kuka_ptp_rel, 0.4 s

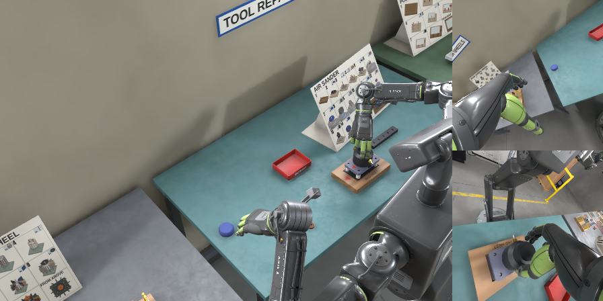R joints 100 67 -110 88 -50 88 73, 392 -345 996, 1 0 -100, -54 84 0, 63, tips 15 8 124, 23 86 126, 6 86 126, -10 41 65, -21 38 58. L joints 96 87 -39 130 102 -106 44, 291 340 1248, 0 0 -100, -100 0 0, 96, tips 15 12 123, 21 -106 124, 4 -106 125, -13 -107 122, -28 -104 102. Torso joints 469. Base. Camera -199 862 2266, 55 -47 -69, -72 -69 -10

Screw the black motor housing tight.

R: PTP_REL {A1 -0.63, A2 -10.94, A3 -0.51, A4 -1.16, A5 -10.74, A6 16.76, A7 -32.92}
R: GRIP(62.9)
R: SET_little({little_x -0.3, little_y -0.1, little_z 1.0})
L: PTP_REL {A1 0.03, A2 0.12, A3 0.04, A4 0.10, A5 0.10, A6 0.03, A7 0.02}
